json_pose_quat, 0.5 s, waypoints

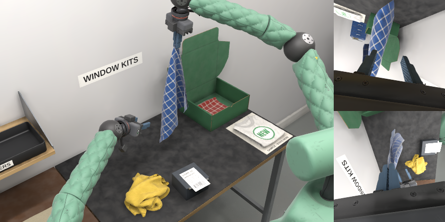R 847 -119 551, 13 0 -99, -99 -1 -13, 2. L 839 84 259, 30 -86 -41, 95 33 0, 54. Base. Camera -197 761 1223, 63 -50 -59, -63 -78 -2
{"right": {"position": [0.847, -0.119, 0.551], "rotation": [0.046, -0.711, 0.700, -0.047], "gripper": 0.002}, "left": {"position": [0.839, 0.084, 0.259], "rotation": [0.444, 0.487, 0.682, -0.316], "gripper": 0.054}, "base": [0.000, 0.000, 0.000]}

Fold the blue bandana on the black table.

{"right": {"position": [0.847, -0.119, 0.552]}}
